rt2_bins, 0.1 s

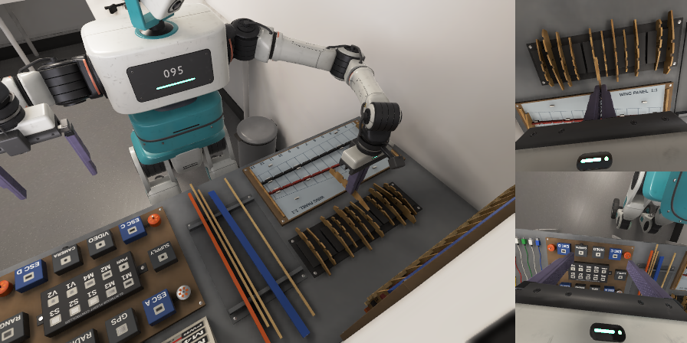R 270 -316 1051, 0 0 -100, 0 100 0, 128. L 501 355 876, 1 0 -100, 4 -100 0, 3. Base. Camera 799 -117 1535, -56 30 -77, 47 88 1

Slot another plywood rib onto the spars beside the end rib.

0 128 128 128 128 128 128 0 115 147 128 128 128 128 254 128 128 128
